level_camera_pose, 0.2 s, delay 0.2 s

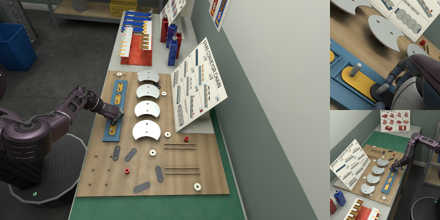R -169 677 464, 4 100 6, 100 -4 0, 19, tips 14 18 91, 14 60 92, 5 37 54, -8 36 47, -18 35 43. Base. Camera 1527, 8 78 61, 99 -11 0
R458669366504600506600496500019t500500500i500500500m500500500r500500500l500500500 B500500500

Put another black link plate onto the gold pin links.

R458669366504600506600496500020t500499500i499502499m500499509r500496507l500498505
